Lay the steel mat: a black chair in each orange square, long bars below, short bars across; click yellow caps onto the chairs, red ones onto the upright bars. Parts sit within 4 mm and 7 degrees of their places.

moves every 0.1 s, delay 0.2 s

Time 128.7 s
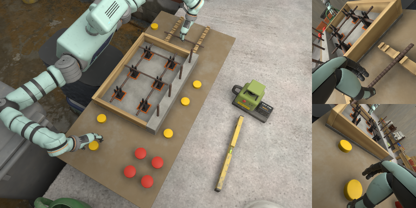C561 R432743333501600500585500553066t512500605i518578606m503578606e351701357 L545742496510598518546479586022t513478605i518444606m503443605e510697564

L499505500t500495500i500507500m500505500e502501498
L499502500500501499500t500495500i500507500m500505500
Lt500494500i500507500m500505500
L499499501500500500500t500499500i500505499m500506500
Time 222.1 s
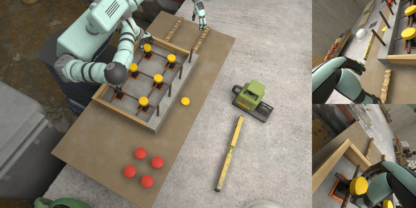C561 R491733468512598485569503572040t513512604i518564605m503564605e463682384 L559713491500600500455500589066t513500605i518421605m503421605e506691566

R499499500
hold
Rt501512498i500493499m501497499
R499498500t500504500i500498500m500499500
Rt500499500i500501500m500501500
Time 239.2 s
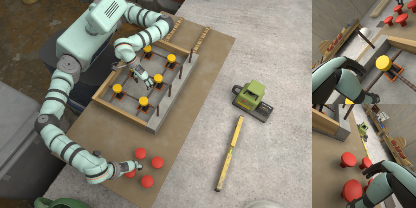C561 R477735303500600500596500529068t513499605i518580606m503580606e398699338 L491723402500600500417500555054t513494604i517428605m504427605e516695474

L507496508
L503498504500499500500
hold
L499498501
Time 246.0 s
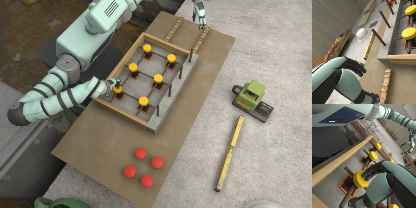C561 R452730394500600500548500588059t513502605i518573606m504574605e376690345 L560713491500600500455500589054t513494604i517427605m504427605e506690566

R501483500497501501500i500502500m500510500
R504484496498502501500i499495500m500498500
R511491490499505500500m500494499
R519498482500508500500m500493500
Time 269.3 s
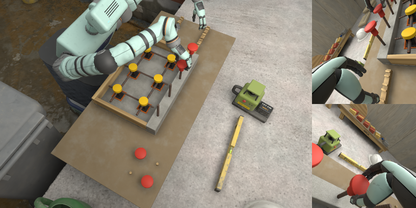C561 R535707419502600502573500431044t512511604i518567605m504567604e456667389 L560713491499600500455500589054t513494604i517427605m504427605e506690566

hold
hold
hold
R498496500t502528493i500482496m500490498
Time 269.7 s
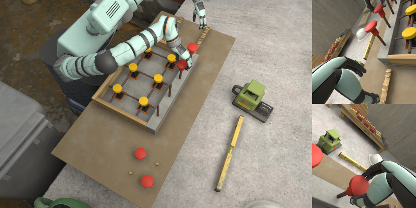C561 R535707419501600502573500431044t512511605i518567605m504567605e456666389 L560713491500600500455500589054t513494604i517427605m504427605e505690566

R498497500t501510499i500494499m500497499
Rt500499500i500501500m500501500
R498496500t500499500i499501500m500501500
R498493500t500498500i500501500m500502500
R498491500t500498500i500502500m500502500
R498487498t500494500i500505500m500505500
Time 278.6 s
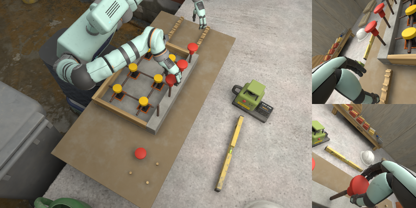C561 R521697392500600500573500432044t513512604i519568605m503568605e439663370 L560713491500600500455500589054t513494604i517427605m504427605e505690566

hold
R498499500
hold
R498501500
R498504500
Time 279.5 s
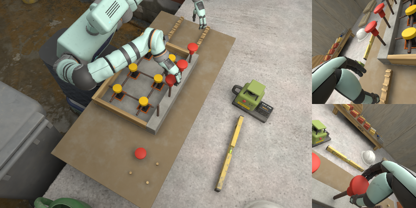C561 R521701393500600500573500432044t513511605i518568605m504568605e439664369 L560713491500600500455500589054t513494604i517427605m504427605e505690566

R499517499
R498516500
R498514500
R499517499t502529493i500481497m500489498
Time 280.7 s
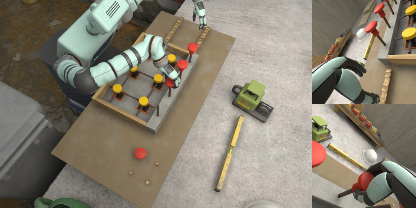C561 R521707393500600500573500432024t514524602i518561604m503559603e440666367 L559712491500600500455500589054t513494604i517427605m504427605e505689566

Rt500513497i499489498m500498499
Rt501517495i499486497
Rt502523492i499483496m500496499
R499495499
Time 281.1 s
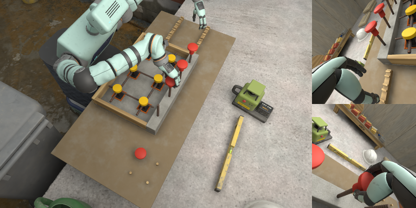C561 R521706393500600500573500432025t513523602i518561604m503559603e440666368 L560713491500600500455500589054t513494604i517427605m504427605e505690566

R499491499t503527490i499478494m501490498
R499486499
R498482499
R498482500t502521494i499484497m500494499
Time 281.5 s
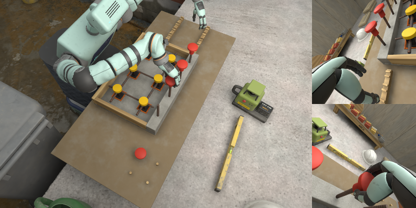C561 R521703393500600500573500432023t514523602i518560604m504558603e440665368 L560713491500600500455500589054t513494604i517427605m504427605e505690566

R498484500t501518495i499486497m500495499
R499488500
R499493500t502519495
hold
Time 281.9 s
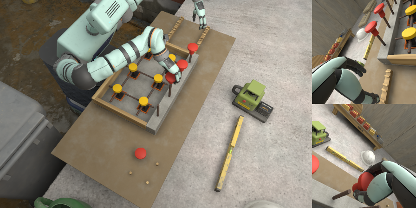C561 R521697393500600500573500432025t513522603i518560604m503558604e439663370 L560713491500600500455500589054t513494604i517427605m504427605e505690566

hold
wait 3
R497498498
hold
R498499499
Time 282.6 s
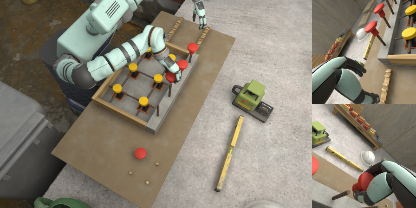C561 R521697393500600500573500432025t513522603i518560604m503558604e439663370 L560713491500600500455500589054t513494604i517427605m504427605e505690566

hold
hold
R499510503496500502500
R500521506493500504500
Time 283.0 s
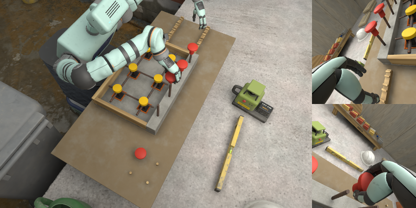C561 R521697392500600500573500432025t513522603i518560604m503558604e439663370 L560713491500600500455500589054t513494604i517427605m504427605e505690566

R500518504495501503500
R499510502
R498507500
R498509499
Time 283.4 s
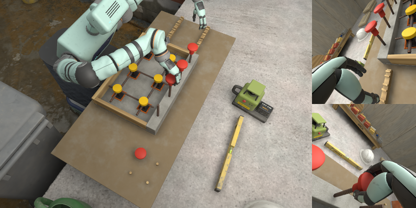C561 R521704394496600493573498431025t513522603i517560604m503558604e442664372 L560713491500600500455500589054t513494604i517427605m504427605e505690566

R498513499
R499517500
R499517500
R498516500
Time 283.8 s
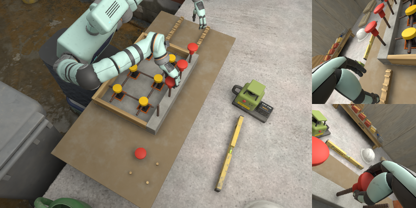C561 R521711394496600493573498431025t513522603i517560604m503558604e443666370 L560713491500600500455500589054t513494604i517427605m504427605e505690566

R498516499t502518494m500493497
R497513498t500514495i500490498m500490496
R497509498t499512495i500491497m501488495
R496504498i500491497m501488495
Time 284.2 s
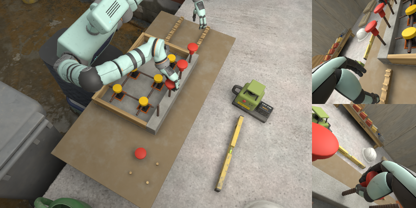C561 R522717394497600493573497431006t517535600i517550602m503557603e444668369 L560713491500600500455500589054t513494604i517427605m504427605e505689566

R496496498t497514495i499489497m501484495
R496488498
R496484498t496515494m501483494
R495482499t496517492i499489496m501483493
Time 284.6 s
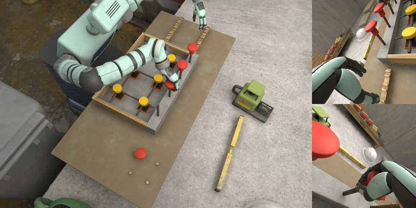C561 R522716394496600493573498431003t518535601i517547602m503555603e444668370 L560713491499600500455500589054t513494604i517427605m504427605e505690566

R494486499
hold
Rt499520489i500487494m499489496
hold
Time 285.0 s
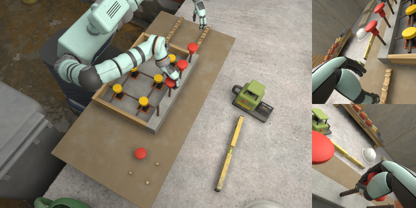C561 R522713394496600493573498431003t518536601i517547603m504555604e443666370 L560713491500600500455500589054t513494604i517427605m504427605e505690566

hold
R496493498499500500500t498520489i498487494m501485495
R496490498498500500500
R496486499496500500500t497519490i498486494m501484494
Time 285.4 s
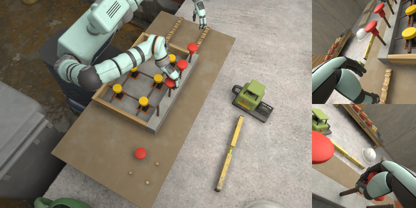C561 R522712394496600493573498432000t519538600i518546603m503556605e443666370 L560713491500600500455500589054t513494604i517427605m504427605e505689566

R495483499495500500500t498518490i500485493m501485494 L497497499
R493485499496500500500t498514492i502484493m501486494
R494491501t499515491
R500497501499500500500t497516491i497484492m500496499
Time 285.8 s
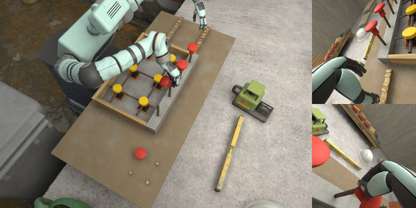C561 R521707393495599487573494432000t520544598i520546603m504543601e443664373 L559712491500600500455500589054t513494604i517427605m504427605e505689566

R502500500t493487506i500505502m500508505
R500499499t494492506i502500502m500504506
Rm500502504
Rt496498502i501495500
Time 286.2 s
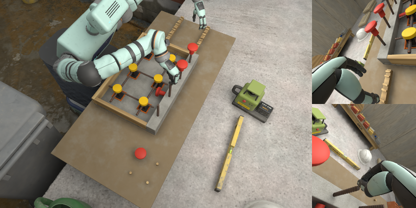C561 R521707394495599486573494432000t516539602i517550605m504545604e443664373 L560713491499600500455500589054t513494604i517427605m504427605e505690566

Ri500494500m500497500
Rt500506498i499495498m500498499
Rt502519492i499487494m500494497
Rt503527486i498483490m500491495
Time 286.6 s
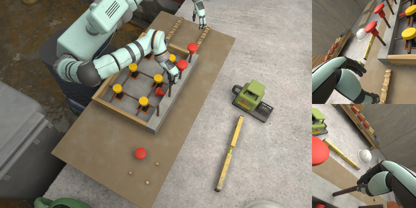C561 R521707394495599486573494432000t513536604i518545606m504543605e443663373 L560713491500600500455500589054t513494604i517427605m504427605e505690566

Rt502518492i499488495m500494497
Rt502507497i499495498m501498499
Rt501497501i499501501m501501501
hold
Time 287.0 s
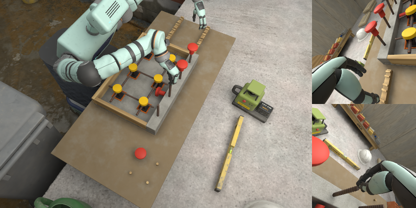C561 R521707394495599486573494432000t512542602i519543605m503541604e443663373 L560713491500600500455500589054t513494604i517427605m504427605e505690566

Rt500499500
Ri500498499
Rt500500499
hold
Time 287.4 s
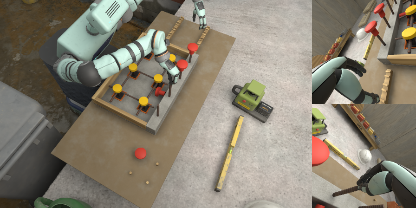C561 R521707394495599486573494432000t512539603i518545606m503542605e443663373 L560713491500600500455500589054t513494604i517427605m504427605e505690566

hold
hold
hold
hold
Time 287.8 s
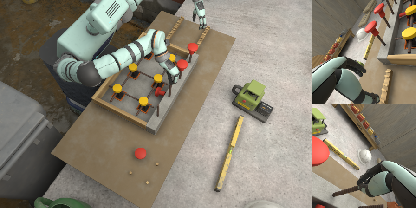C561 R521707394495599486573494432000t512539602i519545605m503542605e443663373 L560713491500600500455500589054t513494604i517427605m504427605e505690566

hold
R498497500500499500500
R498496501500497499500t500495501i500503500m500505500
R498495503499494499500t500484502i501512501m500514501
R497494506499491499500t499476502i500518501m500518501
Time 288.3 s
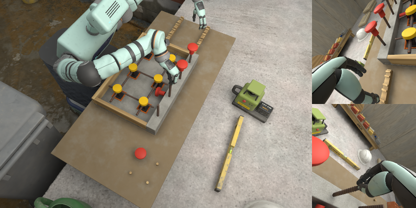C561 R521706394496599486574494433000t512539602i519545605m503542605e443664373 L560713491500600500455500589054t513494604i517427605m504427605e505690566

R497495509499488498500t500479501i500517501m500518501
R496497511498485498500i499510500m500511500
R495500511498483498500i499504499
R494503510499482497500
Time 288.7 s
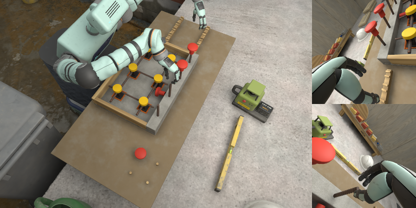C561 R521705397500599483583491446031t512518604i519562607m503560606e441665370 L560713491500600500455500589054t513494604i517427605m504427605e505690566

R493506508499482497500
R492507505499482497500t501501501i499499500
R492508503499482497500
R493508502499482497500t501501500
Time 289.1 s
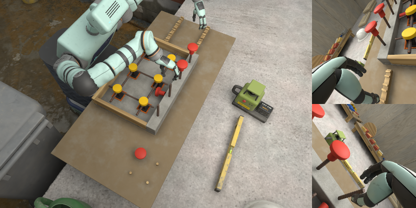C561 R519707401509598482595486471037t512514604i518564606m503563606e438670362 L560713491500600500455500589054t513494604i517427605m504427605e505690566

R493508500500482497500
R493509499500482497500
R493509498500481497500
R493509498500481497500
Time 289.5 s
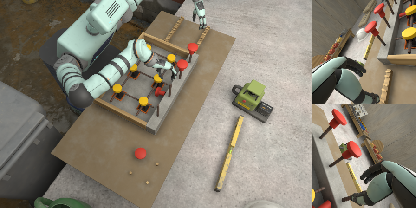C561 R516711402519597484598481498035t513515604i517563606m503563606e433678354 L560713491500600500455500589054t513494604i517427605m504427605e505690566

R493509497501482496500
R493509497501482496500
R493509496501482497500
R493509496501482497500
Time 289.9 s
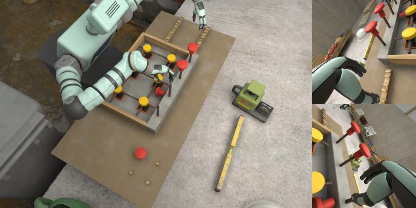C561 R514716401528596491593475526035t513515604i517563606m503563606e426687347 L560713491500600500455500589054t513494604i517427605m504427605e505690566

R494510496501481497500
R494510496502481497500
R494510496502482497500
R494510496501482497500
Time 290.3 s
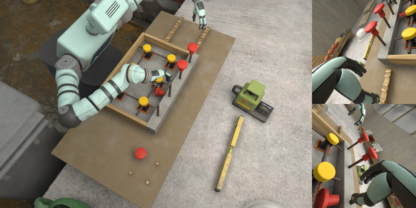C561 R512721400533594501581471551035t513515604i517563606m503563606e420694342 L560713491500600500455500589054t513494604i517427605m504427605e505690566

R494511496502481497500
R495512496502481498500
R496513496502483498500
R496512497502484498500
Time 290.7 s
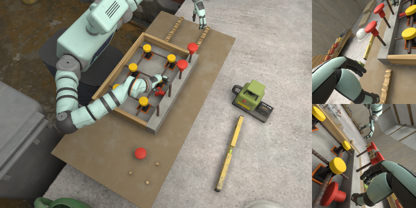C561 R510726399535593514563466570035t513515604i517563606m503563606e417702340 L560713491500600500455500589054t513494604i517427605m504427605e505690566

R496510498501487498500e505516500
R497508498501490498500e504512500
R498505499501493499500
R499504500501495500500
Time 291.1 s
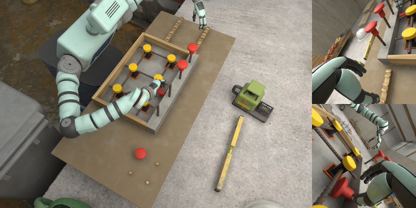C561 R509731397534591524545462581035t513515604i517563606m503563606e418709340 L560712491500600500455500589054t513494604i517427605m504427605e505689566

hold
hold
hold
R500501501
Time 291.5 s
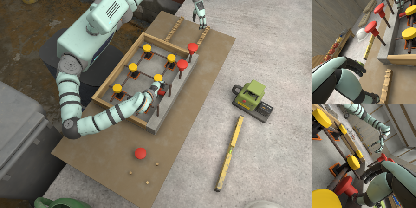C561 R508733397532591527540461583035t513515604i517563606m503563606e419711340 L560713491500600500455500589054t513494604i517427605m504427605e505690566

R501505502499500500500
R503511504498501501500
R505515505498501501500
R505515505
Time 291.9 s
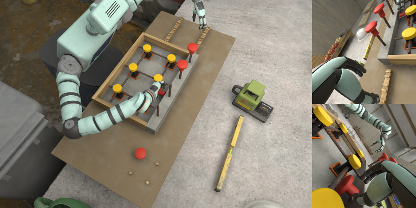C561 R509736398532591525541463583035t513515604i517563606m503563606e421712340 L560713491500600500455500589054t513494604i517427605m504427605e505690566

R504512504499501500500
R502507503
R500503502499500500500
hold
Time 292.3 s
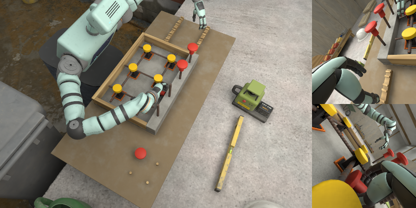C561 R512742400532592524542464583035t513515604i517563606m503563606e423714341 L560713491500600500455500589054t513494604i517427605m504427605e505690566

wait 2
Rt500505500i500494499m501494499
R499499500
Ri500494500m500494500
Rt500504500i500496500m500495500
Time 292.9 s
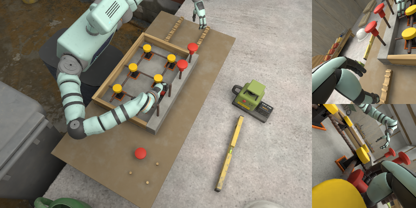C561 R512742400531592523542465584031t513517604i517560605m503561605e423714341 L560713491500600500455500589054t513494604i517427605m504427605e505690566

Rt500504500i500496500m500496500
Ri500495500m500495500
Rt500504500i500495500m500495500
Rt500502500i500499500m500499500
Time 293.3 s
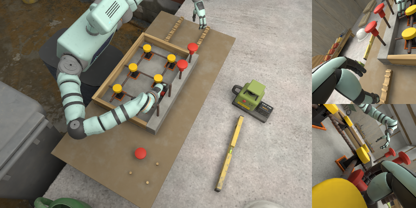C561 R512743400531592523542465584021t513521604i517555605m504555605e423714341 L560713491500600500455500589054t513494604i517427605m504427605e505690566

Rt500508498i500497499m500499499
R499498500t501513496i500494497m500498498
R499494500t501514496i500493497m500497498
R499489500t501514496i500491497m500494498
